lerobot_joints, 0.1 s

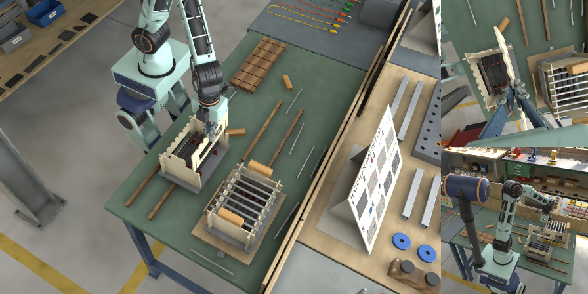R joints -3 18 -37 113 14 54 49, 395 -204 229, -1 1 -100, 100 0 -1, 4. Torso joints 404. Base. Camera 797 -844 1231, -28 50 -82, 87 49 0
{"j1.pos": -2.9, "j2.pos": 17.9, "j3.pos": -37.5, "j4.pos": 113.3, "j5.pos": 13.8, "j6.pos": 53.9, "j7.pos": 48.6, "grip.pos": 3, "t1.pos": 403.6, "forward.pos": 0.0, "left.pos": 0.0, "turn_left.pos": 0.0}

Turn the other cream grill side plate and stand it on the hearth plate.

{"j1.pos": -2.4, "j2.pos": 18.8, "j3.pos": -37.3, "j4.pos": 114.2, "j5.pos": 14.5, "j6.pos": 51.9, "j7.pos": 48.3, "grip.pos": 0, "t1.pos": 403.8, "forward.pos": -0.1, "left.pos": 0.0, "turn_left.pos": 0.0}
